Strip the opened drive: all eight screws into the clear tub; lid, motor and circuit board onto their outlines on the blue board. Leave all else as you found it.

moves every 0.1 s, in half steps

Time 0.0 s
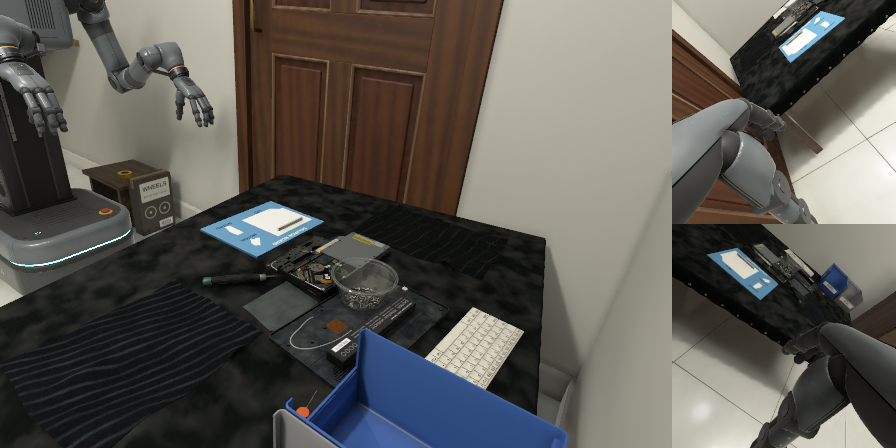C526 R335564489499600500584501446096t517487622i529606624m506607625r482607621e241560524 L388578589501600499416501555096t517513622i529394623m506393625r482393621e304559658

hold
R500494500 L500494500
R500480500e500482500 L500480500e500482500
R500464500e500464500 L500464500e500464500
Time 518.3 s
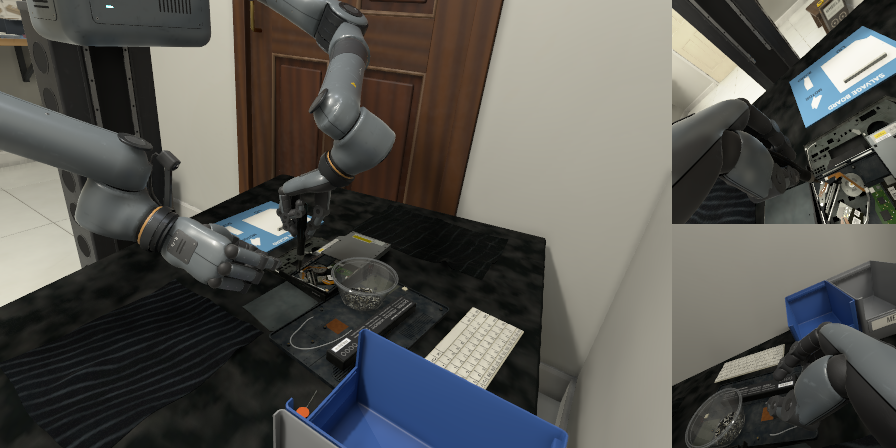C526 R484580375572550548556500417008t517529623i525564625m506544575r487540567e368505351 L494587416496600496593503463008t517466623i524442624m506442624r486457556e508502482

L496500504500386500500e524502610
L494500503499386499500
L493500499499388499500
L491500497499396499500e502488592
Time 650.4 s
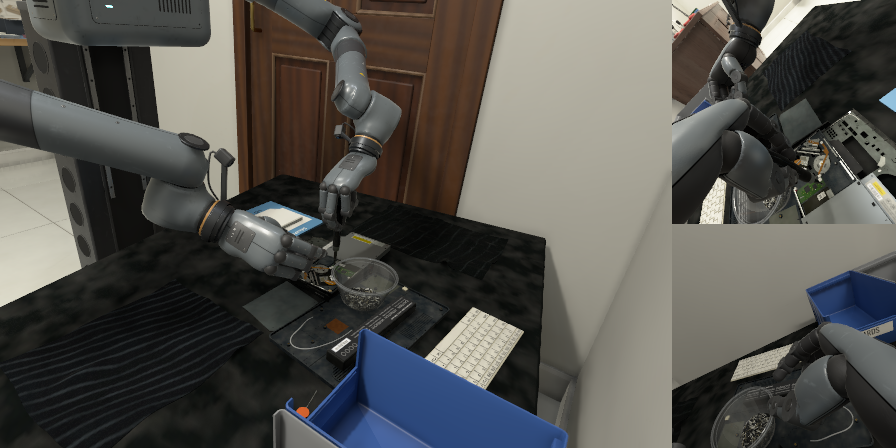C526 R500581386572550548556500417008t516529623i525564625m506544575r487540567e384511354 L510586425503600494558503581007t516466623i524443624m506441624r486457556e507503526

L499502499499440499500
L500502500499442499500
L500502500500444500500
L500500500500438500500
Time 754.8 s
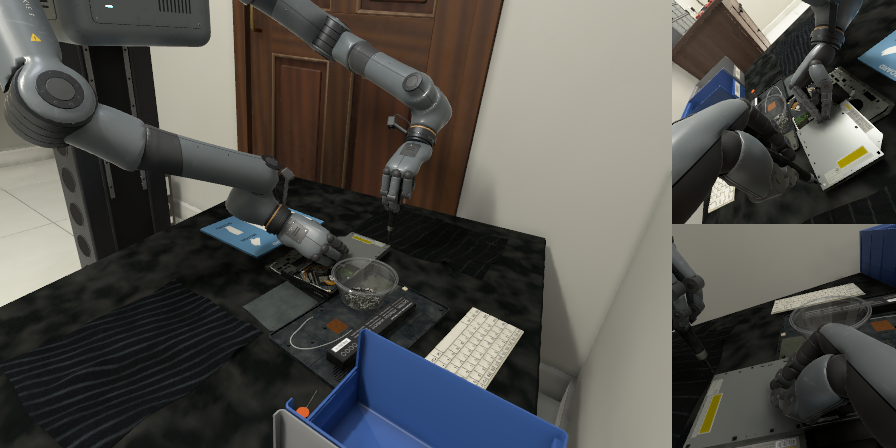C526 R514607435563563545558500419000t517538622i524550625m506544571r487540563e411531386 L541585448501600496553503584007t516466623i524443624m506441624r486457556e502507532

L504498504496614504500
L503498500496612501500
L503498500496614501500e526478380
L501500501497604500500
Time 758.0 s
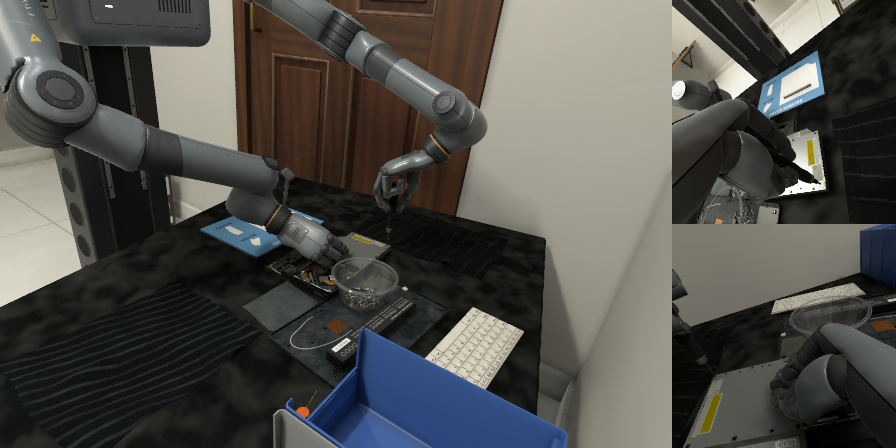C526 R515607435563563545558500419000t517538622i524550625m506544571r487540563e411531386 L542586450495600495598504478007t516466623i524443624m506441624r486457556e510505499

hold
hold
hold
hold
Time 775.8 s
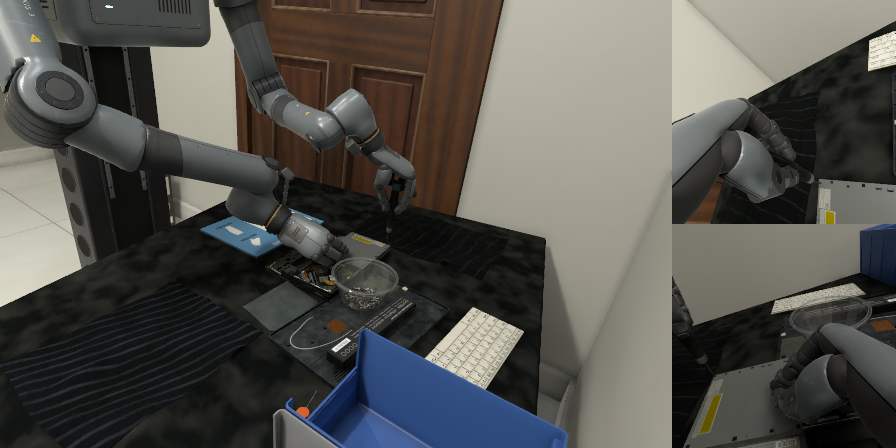C526 R514607435563563545558500419000t517538622i524550625m506544571r487540563e411531386 L541585447503600505401503489007t517466623i524443624m506441624r486457556e464542516

L500502497501386499500e529496388
L504498499503400500500e540484408
L506492500503426500500
L503488500503476500500
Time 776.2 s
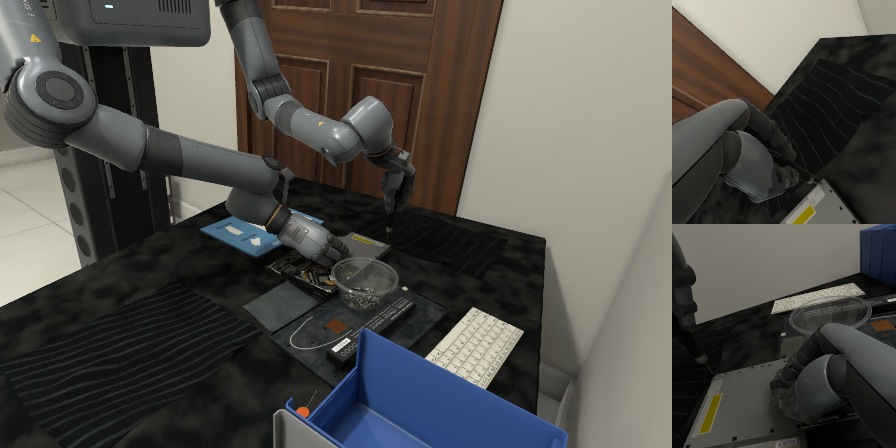C526 R514607435563563545558500419000t517538622i524550625m506544571r487540563e411531386 L542584447499600506433504426007t517466623i524443624m506441624r486457556e469540496

L501492501503546503500
L503498503501594507500
L501500501503612508500
L501500496500614508500
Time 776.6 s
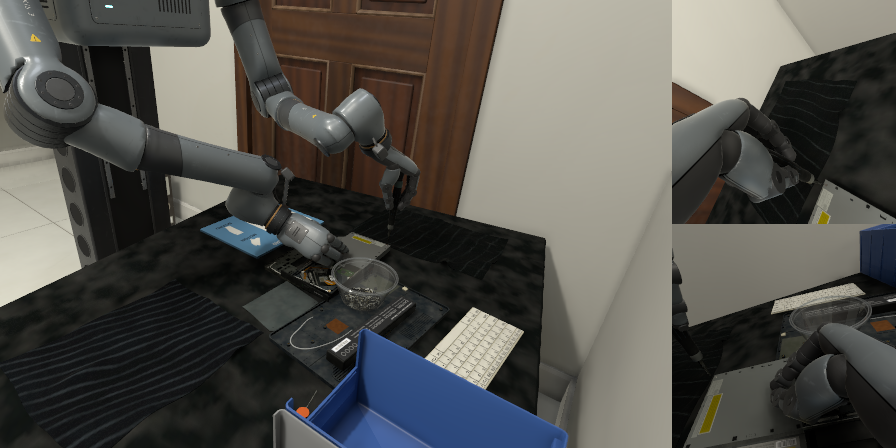C526 R514607435563563545558500419000t517538622i524550625m506544571r487540563e411531386 L543583448499600509404502472007t517466623i524443624m506441624r486457556e468541512

L501500496497614509500
L499498496494616506500e528456611
L497498500493616504500
L499498504493610504500
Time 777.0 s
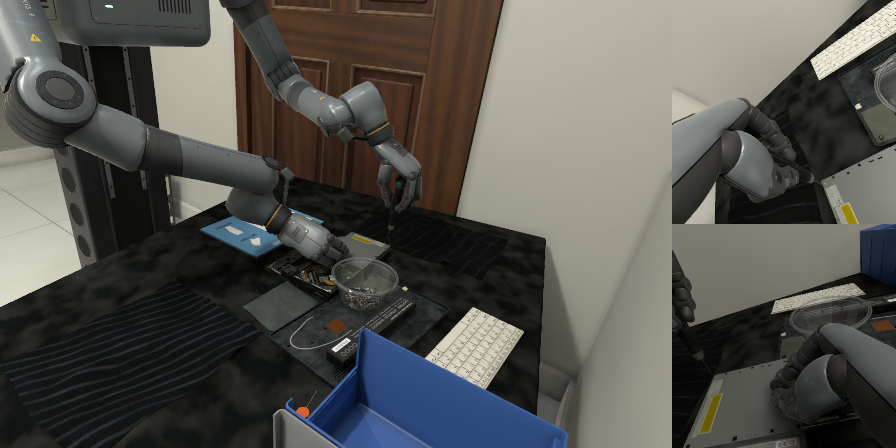C526 R515607435563563545558500419000t517538622i524550625m506544571r487540563e412531386 L542583447502600507416498554007t517466623i524443624m506441624r486457556e474532534

L504498507493602504500
L507496504493596504500
L503496497494594506500
L497496492494592506500
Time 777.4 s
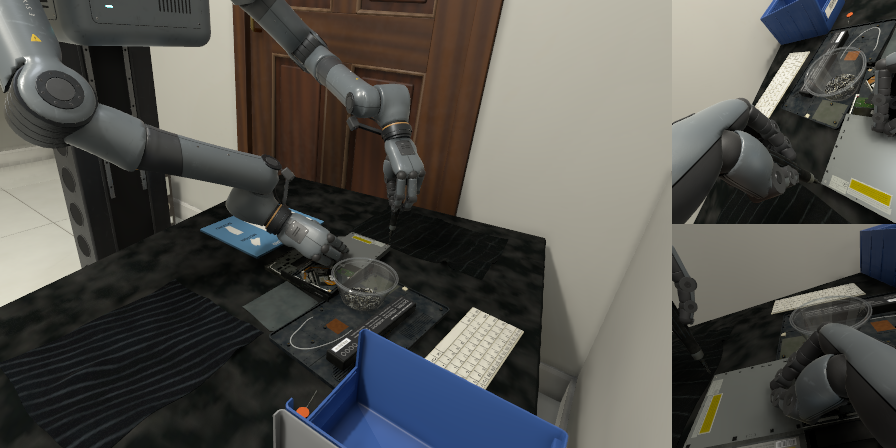C526 R515607435563563545558500419000t517538622i524550625m506544571r487540563e411531386 L542584448502600502474498597007t517466623i524443624m506441624r486457556e490514544

L496496493494592506500
L497498497493592504500
L500498500492598506500
L503500506493608507500
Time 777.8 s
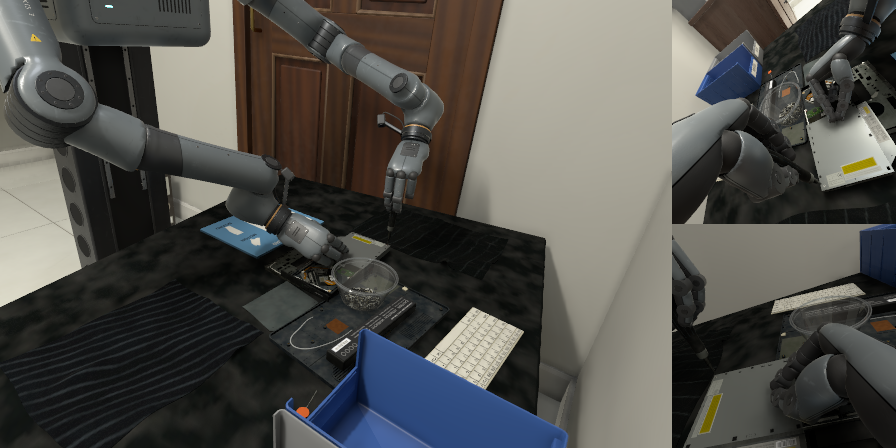C526 R514607435563563545558500419000t517538622i524550625m506544571r487540563e411531386 L542584448500600499533501594007t517466623i524443624m506441624r486457556e500509533

L504500507493612504500
L503498503493612504500
L501498501494612503500e531480380
L501498501493614499500
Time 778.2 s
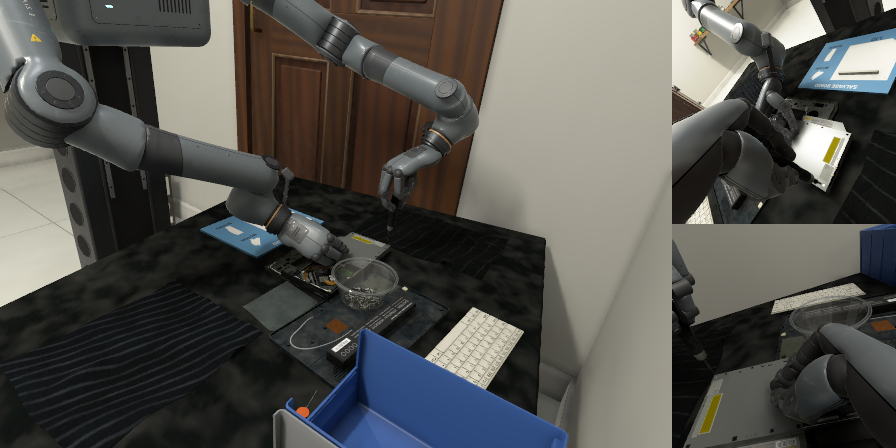C526 R515607435563563545558500419000t517538622i524550625m506544571r487540563e411531386 L542585449495600496595506529007t517466623i524443624m506441624r486457556e508508509

L501500504494594497500
L497504503497562497500
L499506504499532496500
hold
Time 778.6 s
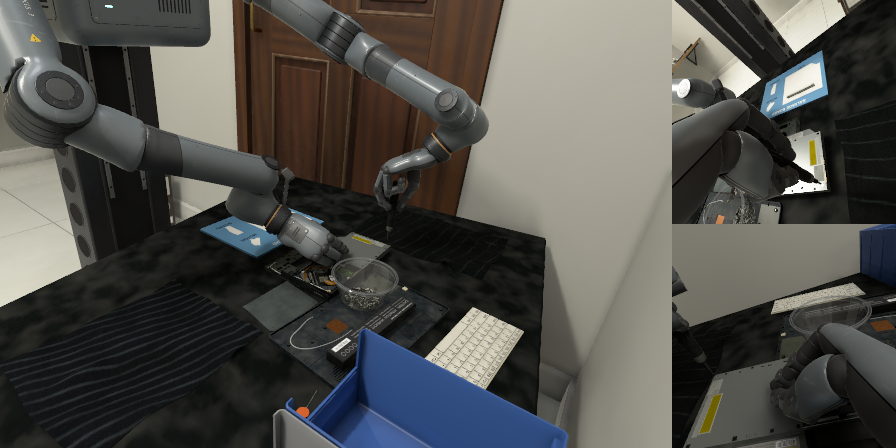C526 R515607435563563545558500419000t517538622i524550625m506544571r487540563e411531386 L542585450495600495598504479007t517466623i524443624m506441624r486457556e509506499

L500504500
hold
L500500497
L500500497
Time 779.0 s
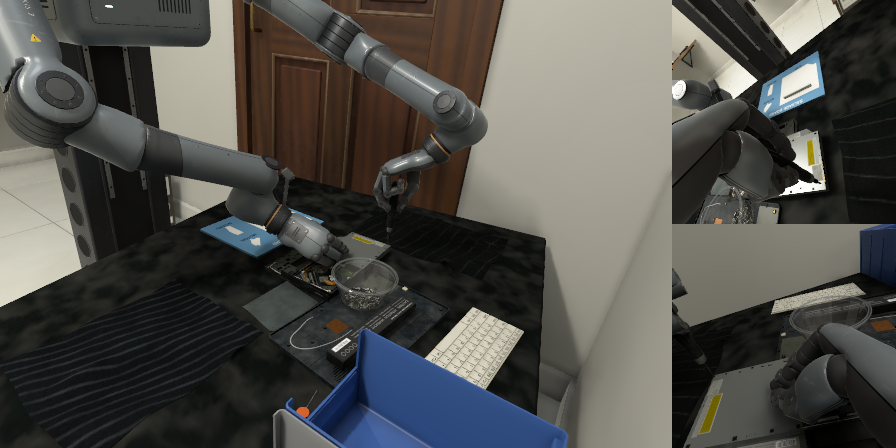C526 R515607435563563545558500419000t517538622i524550625m506544571r487540563e411531386 L542586450495600495598504479007t517466623i524443624m506441624r486457556e509506499

hold
hold
hold
hold
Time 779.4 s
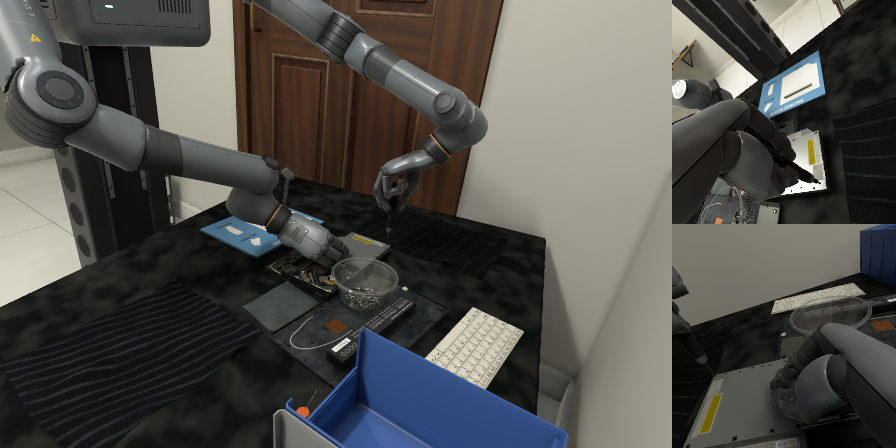C526 R515607435563563545558500419000t517538622i524550625m506544571r487540563e411531386 L542586450495600495598504479007t517466623i524443624m506441624r486457556e509506499

Ri500502500
hold
hold
hold
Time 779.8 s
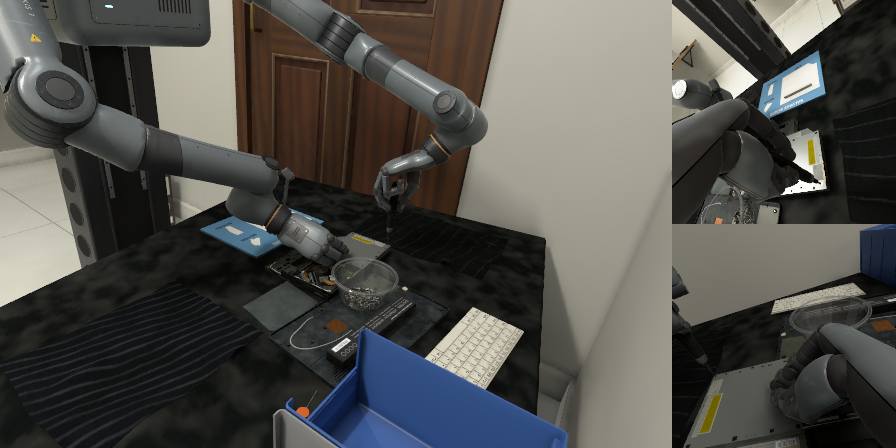C526 R515607435563563545558500419000t517538622i524550625m506544571r487540563e411531386 L542586450495600495598504479007t517466623i524443624m506441624r486457556e509506499

hold
L500502500500482500500
L499502501500458500500
L497502503500428500500e495506571
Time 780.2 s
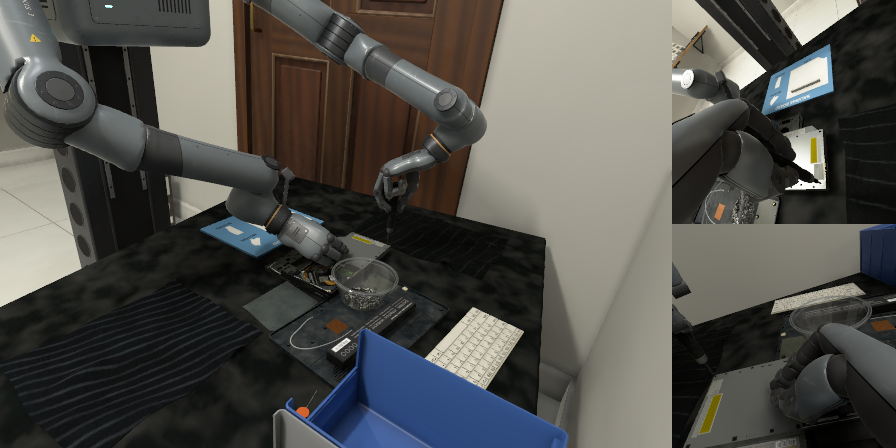C526 R515607435563563545558500419000t517538622i524550625m506544571r487540563e411531386 L542586450496600495600504494007t517466623i524443624m506441624r486457556e509507502

L497500503500404500500
L496500504500394500500
L494500500500392500500
L494500494500390500500e461498611
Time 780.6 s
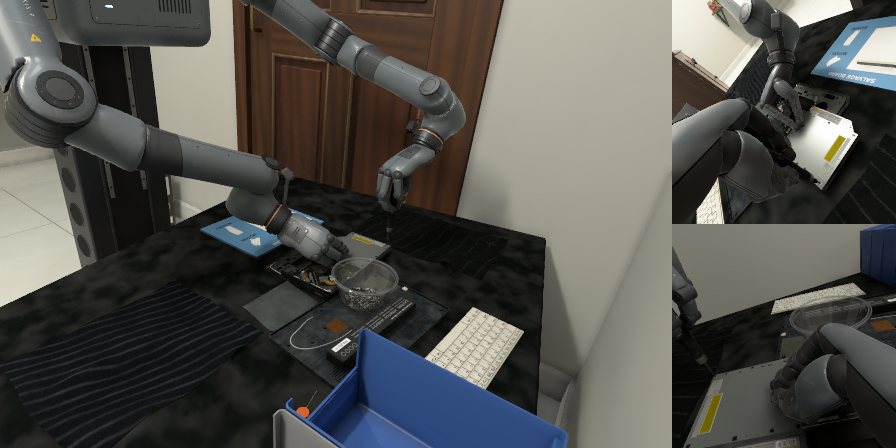C526 R515607435563563545558500419000t517538622i524550625m506544571r487540563e411531386 L541586450501600494577503564008t517466623i524443624m506441624r486457556e504509525

L494500494499392499500
L496500493499402499500
L496500493499412499500e460502558
L500500494499418499500e454520541
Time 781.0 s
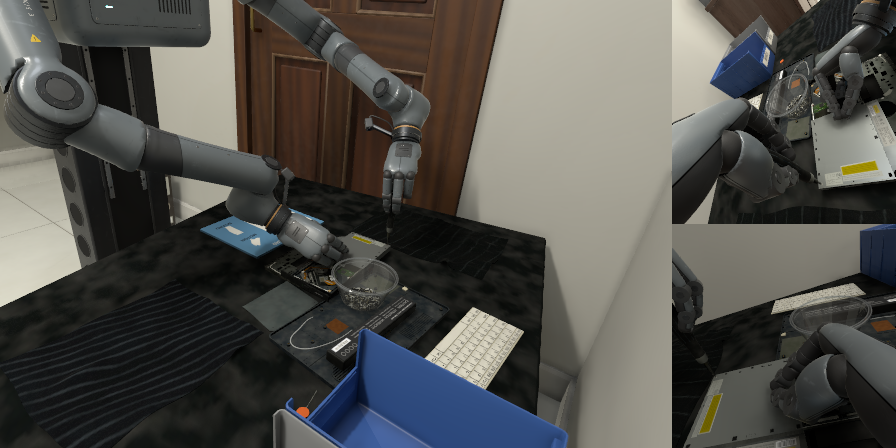C526 R515607435563563545558500419000t517538622i524550625m506544571r487540563e411531386 L540585449505600497513503599007t517466623i524443624m506441624r486457556e496508543

L503500497499420499500
L501500499499418499500e428568511
L501500499500412497500
L503502500500406497500
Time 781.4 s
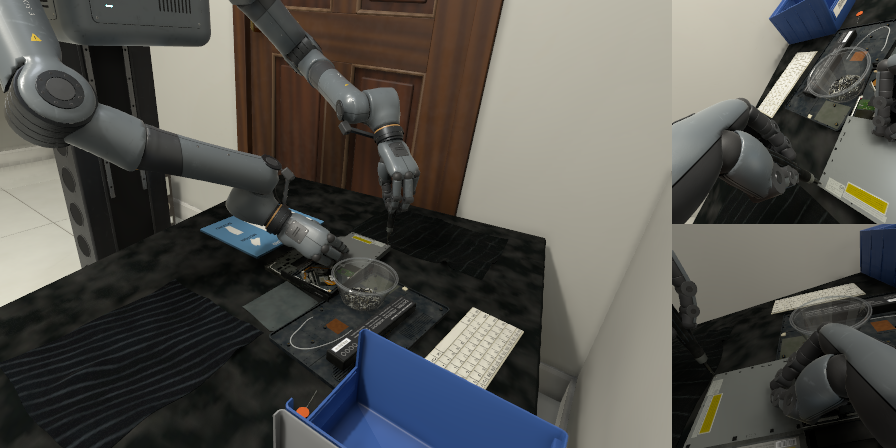C526 R515607435563563545558500419000t517538622i524550625m506544571r487540563e411531387 L541585448506600500452503588007t517466623i524443624m506441624r486457556e481521545

L500502497501398496500
L499502493503392497500
L500500492503390497500
L501500493503390497500
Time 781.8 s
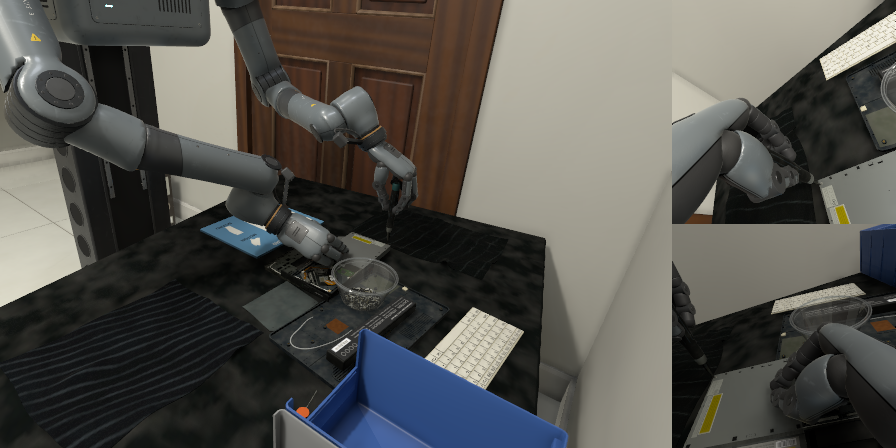C526 R514607435563563545558500419000t517538622i524550625m506544571r487540563e411531387 L541585447505600504404503528007t517466623i524443624m506441624r486457556e463539527

L501500496501390499500e483528380
L501500496501390499500e515508391
L501500496503390500500e550490406
L504496499504404499500e552482419
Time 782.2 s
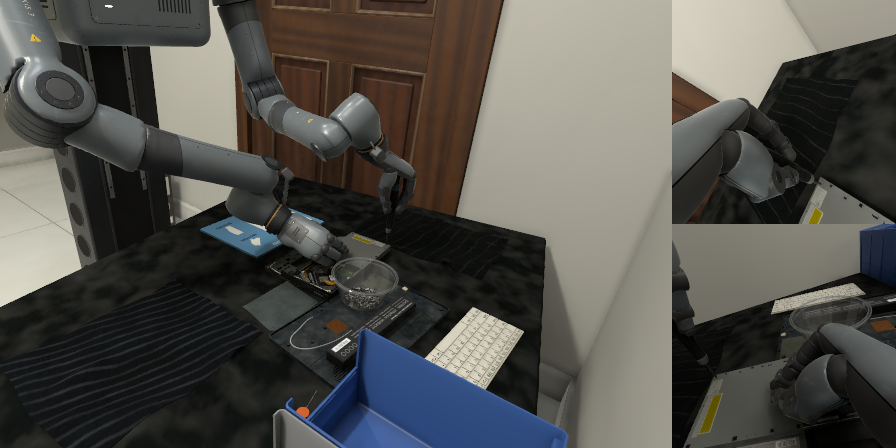C526 R514607435563563545558500419000t517538622i524550625m506544571r487540563e411531386 L541585447500600506414503449007t517466623i524443624m506441624r486457556e466542504

L506488500504426499500
L503488500503476500500
L500492500503546503500
L501498504501592504500
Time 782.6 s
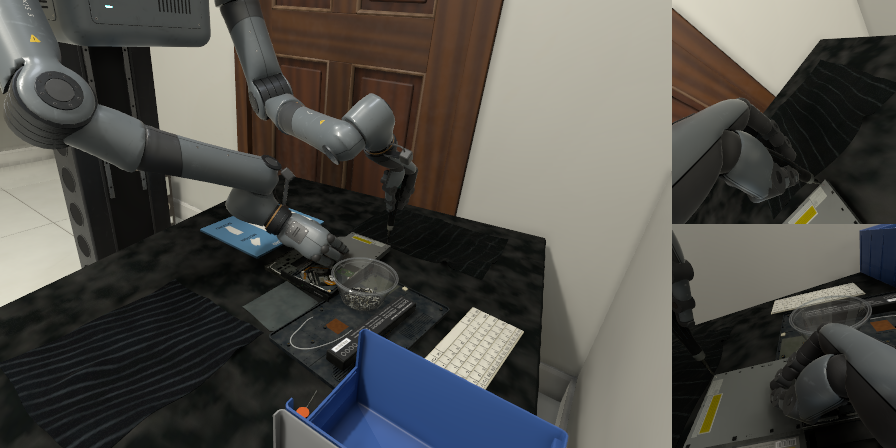C526 R515607435563563545558500419000t517538622i524550625m506544571r487540563e411531386 L542583447499600507429504430007t517466623i524443624m506441624r486457556e469541500

L500500503500608506500
L499500499500614506500
L499498496500614506500
L499498496497612506500e528456609
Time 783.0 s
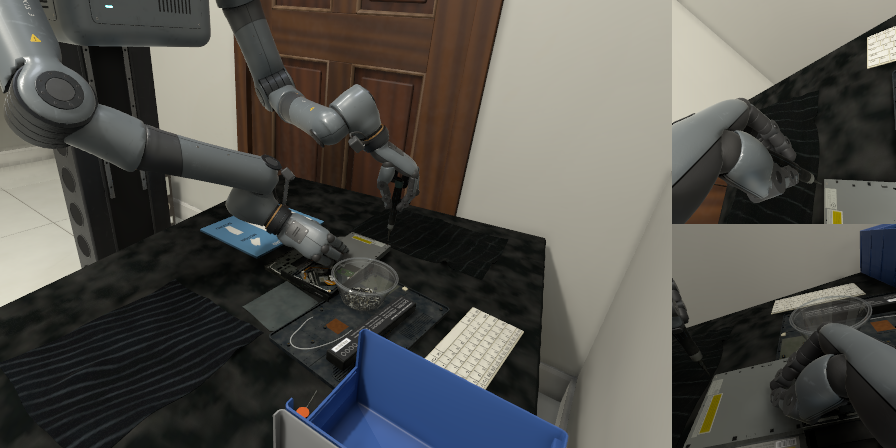C526 R515607435563563545558500419000t517538622i524550625m506544571r487540563e412531386 L542583448501600509400501502007t517466623i524443624m506441624r486457556e469539524

L497500500494614506500
L499500504493610504500
L503498506494602503500e573408571
Ri500503500 L506496503494596503500
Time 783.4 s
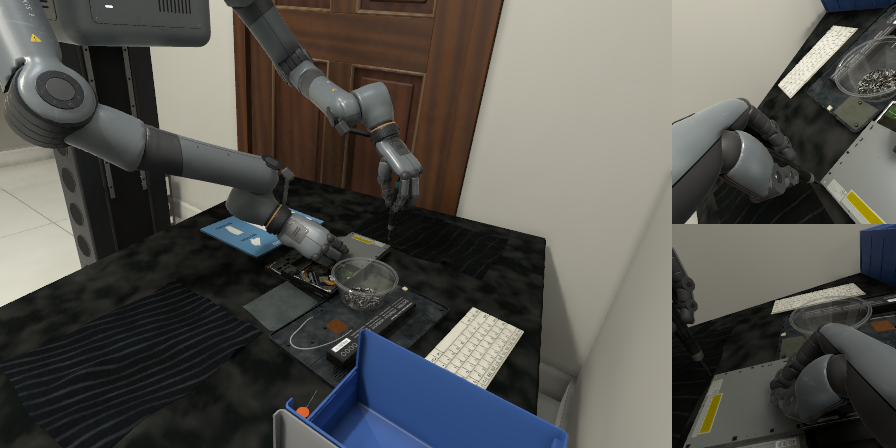C526 R515607435563563545558500419000t517538622i524550625m506544571r487540563e411531386 L542583448504600504441499581007t517466623i524443624m506441624r486457556e481523543

L503498500496590504500
L501496496496586504500e572426489
L500496494496586504500
L496498496496588504500
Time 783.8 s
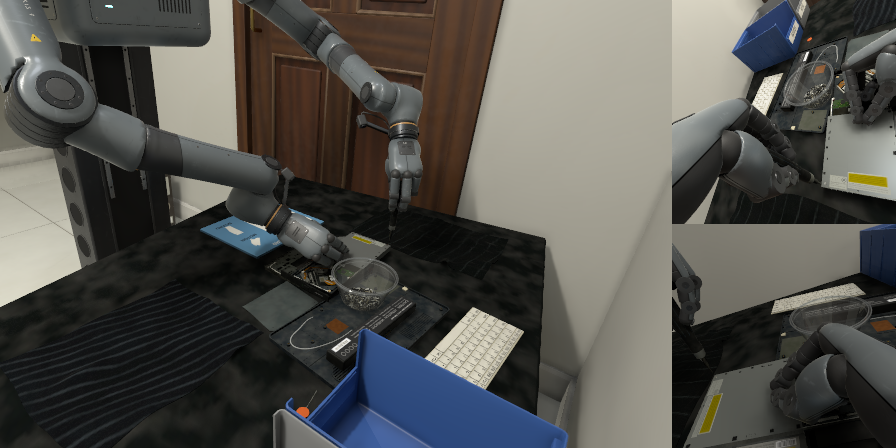C526 R515607435563563545558500419000t517538622i524550625m506544571r487540563e411531387 L542584448503600500502500600007t517466623i524443624m506441624r486457556e496507542

L497498500496592504500
L500500503494600506500
L504500504494608506500
L504500504493614504500
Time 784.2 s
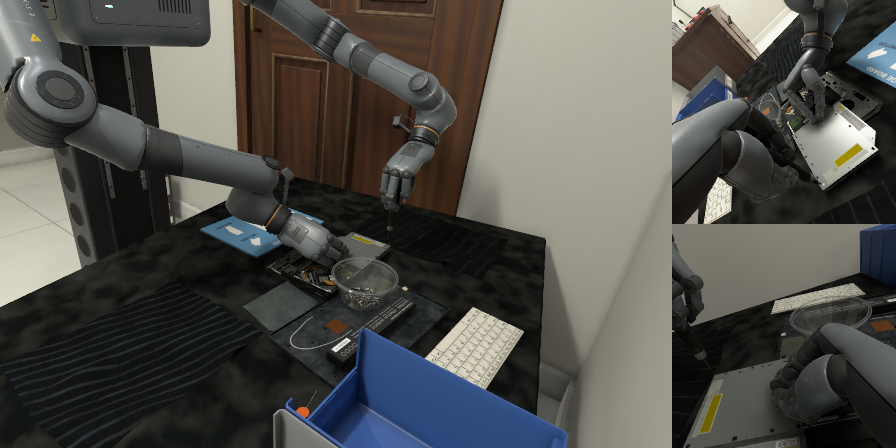C526 R515607435563563545558500419000t517538622i524550625m506544571r487540563e411531386 L542584449499600496569503572007t517466623i524443624m506441624r486457556e504508526

Ri500502500 L503498503494612503500e536488384
L501498501496614501500
L501498501496606499500
L500502500497576497500
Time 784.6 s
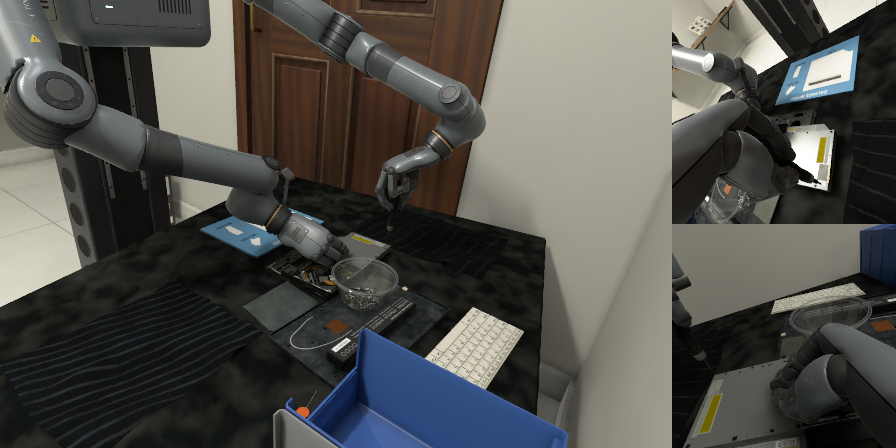C526 R515607435563563545558500419000t517538622i524550625m506544571r487540563e411531386 L542584449495600495600505499007t517466623i524443624m506441624r486457556e509506503

L499504501500546497500
L500504503
L501504501500506500500e501494496
L501504501e501494499
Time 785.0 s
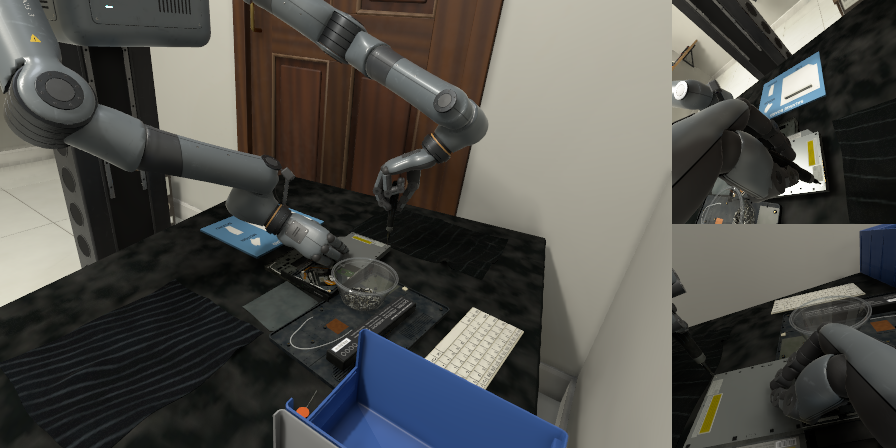C526 R515607435563563545558500419000t517538622i524550625m506544571r487540563e411531386 L542585450495600495598504479007t517466623i524443624m506441624r486457556e510505499

Lt504465483i499519491
L499500499
hold
L500500497
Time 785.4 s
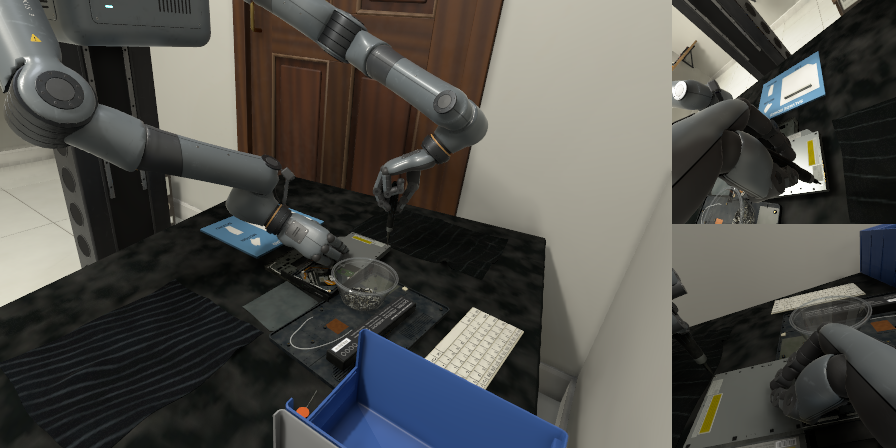C526 R515607435563563545558500419000t517538622i524550625m506544571r487540563e411531386 L542585450495600495598504479007t516466623i524443624m506441624r486457556e510505499

hold
hold
L500502500
L500504500
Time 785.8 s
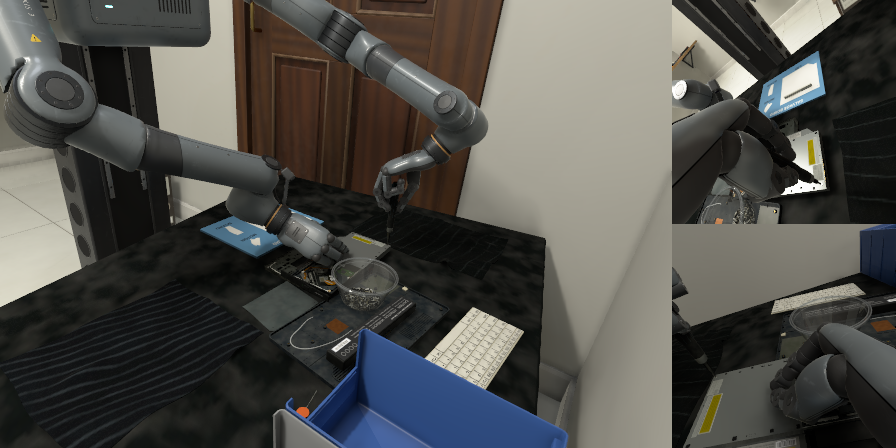C526 R515607435563563545558500419000t517538622i524550625m506544571r487540563e411531386 L542586450495600495598504479007t516466623i524443624m506441624r486457556e510505499

hold
hold
hold
L500502500500480500500
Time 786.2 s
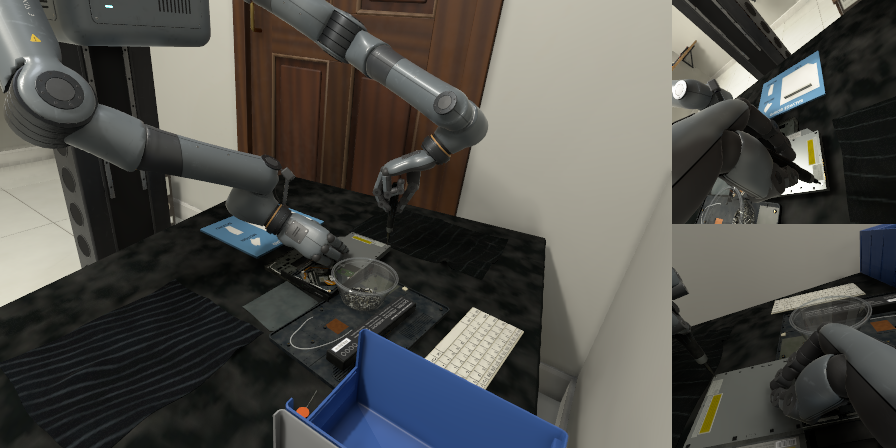C526 R515607435563563545558500419000t517538622i524550625m506544571r487540563e411531386 L542586450495600495598504479007t516466623i524443624m506441624r486457556e510505499

L499502501500458500500
L497502503500428500500
L496500501500402500500
L497500503500390500500e477504620
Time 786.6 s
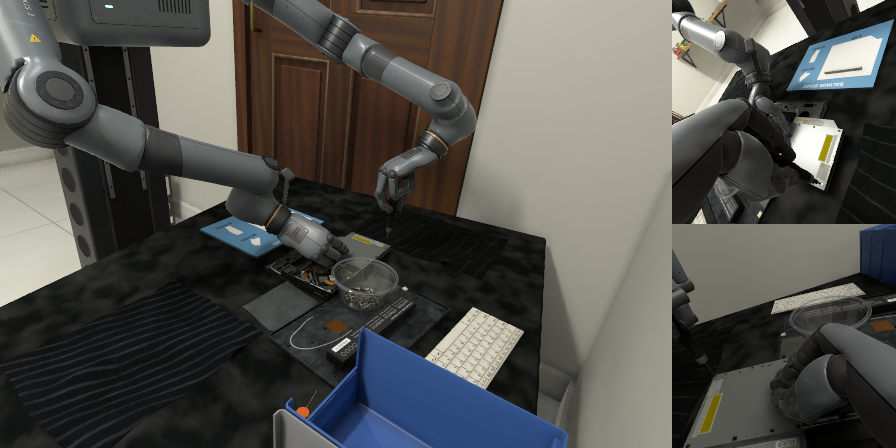C526 R514607435563563545558500419000t517538622i524550625m506544571r487540563e411531386 L541586450498600494596504528007t516466623i524443624m506441624r486457556e508507513

L496500501500388500500
L494500497500390500500
L496500493501392499500
L497500492500400497500
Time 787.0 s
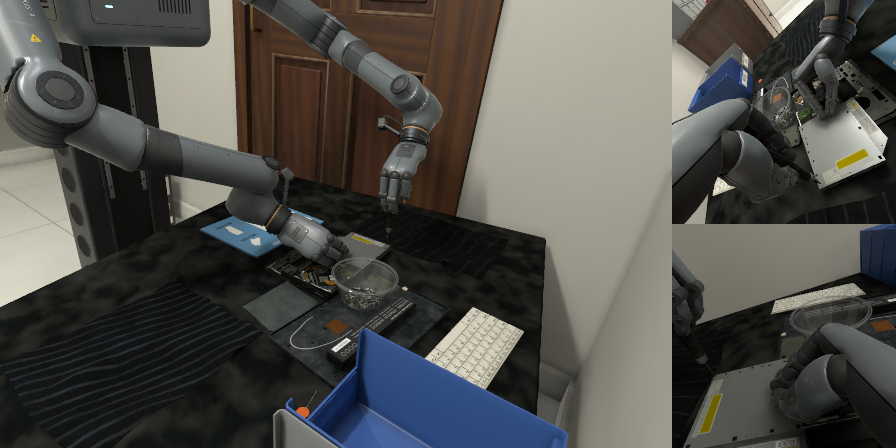C526 R515607435563563545558500419000t517538622i524550625m506544571r487540563e411531386 L540586449504600496535502594007t516466623i524443624m506441624r486457556e501506536

L494502492499410499500e460502558
L499500496497420500500e452524543
L504500499499424499500
L506500500500422497500e431568513
